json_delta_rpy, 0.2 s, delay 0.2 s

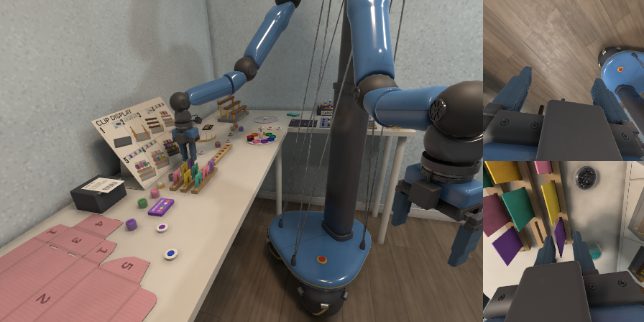R 617 -56 69, 0 0 -100, 78 -62 0, 29. L 307 677 146, 0 0 -100, 0 -100 0, 94. Base. Camera 704 894 473, -28 -86 -43, -94 34 -7

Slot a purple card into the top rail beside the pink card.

{"right": {"grip": 0.00}}
